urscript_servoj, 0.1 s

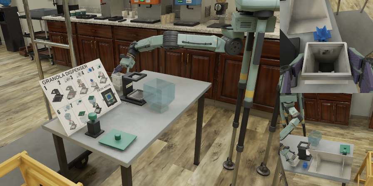R joints -25 100 113 74 118 88 -113, 920 65 91, 34 64 -68, 88 -48 -1, 85. Torso joints 615. Base. Camera 375 1539 686, 24 -88 -42, -97 -25 -4
servoj([-0.4353, 1.7472, 1.9685, 1.2829, 2.0555, 1.5420, -1.9791])
rq_move(75)
set_torso([0.615])
set_base([0.000, 0.000, 0.0000])

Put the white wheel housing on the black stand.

servoj([-0.4417, 1.7741, 1.9507, 1.2898, 2.0380, 1.5578, -1.9616])
rq_move(95)
